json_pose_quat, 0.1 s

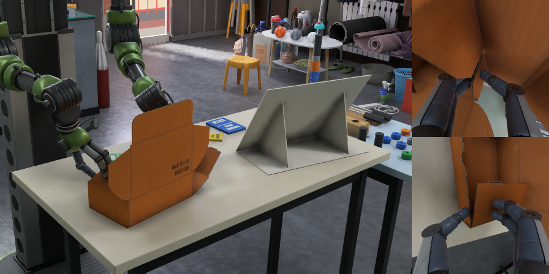R 505 -104 897, 45 38 -81, 84 14 53, 39, tips 0 -28 144, 12 30 146, -12 27 146. L 555 120 843, 56 -28 -78, 11 96 -27, 0, tips 0 6 144, 12 -7 147, -12 -7 147. Base. Camera 1690 -741 1555, -71 60 -38, 63 77 3
{"right": {"position": [0.505, -0.104, 0.897], "rotation": [0.065, 0.582, 0.753, 0.300], "gripper": 0.039, "thumb": [0.000, -0.028, 0.144], "index": [0.012, 0.030, 0.146], "middle": [-0.012, 0.027, 0.146]}, "left": {"position": [0.555, 0.120, 0.843], "rotation": [0.296, 0.013, 0.944, -0.146], "gripper": 0.000, "thumb": [0.000, 0.006, 0.144], "index": [0.012, -0.007, 0.147], "middle": [-0.012, -0.007, 0.147]}, "base": [0.000, 0.000, 0.000]}

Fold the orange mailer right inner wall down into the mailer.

{"right": {"position": [0.506, -0.095, 0.886], "rotation": [0.042, 0.539, 0.803, 0.249], "gripper": 0.036, "thumb": [0.000, -0.027, 0.145], "index": [0.012, 0.026, 0.146], "middle": [-0.012, 0.026, 0.146]}, "left": {"position": [0.554, 0.120, 0.840], "rotation": [0.292, 0.014, 0.945, -0.147], "thumb": [0.000, -0.006, 0.139], "index": [0.012, 0.021, 0.128], "middle": [-0.012, 0.015, 0.134]}}
